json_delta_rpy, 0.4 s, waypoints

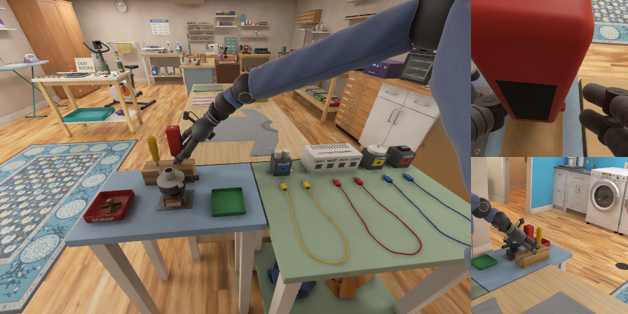R 765 179 113, -3 70 -71, 100 5 0, 68, tips 0 -47 176, 15 44 178, -15 44 178. Base. Camera 145 -8 501, 83 -4 -56, -5 -100 0

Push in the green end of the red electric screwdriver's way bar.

{"arm": {"position": {"x": -14.0, "y": -0.6, "z": 17.0}, "rotation": {"roll": -3.9, "pitch": 0.1, "yaw": 0.0}, "grip": 0.39, "thumb": {"thumb_x": 0.0, "thumb_y": 6.7, "thumb_z": -0.5}, "index": {"index_x": 0.0, "index_y": -5.5, "index_z": -0.5}, "middle": {"middle_x": 0.0, "middle_y": -4.5, "middle_z": -0.5}}, "base": {"forward": 0.0, "left": -0.2, "turn_left": 0.0}}
